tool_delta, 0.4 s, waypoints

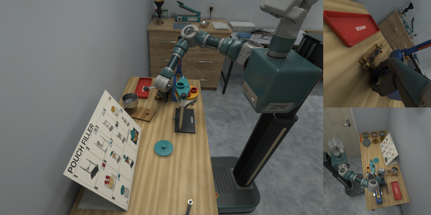R 33 717 924, 24 97 1, -4 0 100, 23, tips 15 27 124, 24 65 125, 7 64 125, -10 41 66, -21 39 59. Base. Camera 734, 0 65 76, 100 0 0

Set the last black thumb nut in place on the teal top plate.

R498500492500501500484t501512497i500495499m500494498r500500495l501501495 B500501500
